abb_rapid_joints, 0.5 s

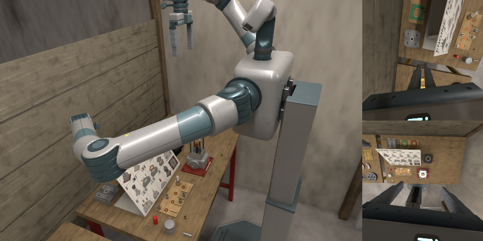R joints 133 24 -90 103 -47 97 -98, 438 -60 705, 0 0 -100, 0 -100 0, 128. L joints 78 61 -86 93 -96 83 -32, 607 453 276, 1 0 -100, -89 -45 -1, 11. Torso joints 925. Base. Camera -155 906 977, 47 -72 -50, -85 -52 -6
T_ROB_R: MoveAbsJ [133.5,24.2,-90.4,103.1,-47.2,97.4,-98.4], vmax, fine, tool0;
T_ROB_R: g_MoveTo 128.0;
T_ROB_L: MoveAbsJ [78.4,61.3,-86.5,92.6,-96.2,83.1,-31.5], vmax, fine, tool0;
T_ROB_L: g_MoveTo 10.6;
Set_torso [924.9];
Set_base [0.0,0.0,0.0];

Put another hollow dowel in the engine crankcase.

T_ROB_L: MoveAbsJ [80.8,56.0,-85.3,109.8,-96.0,88.9,-14.2], vmax, fine, tool0;
T_ROB_L: g_MoveTo 0.0;
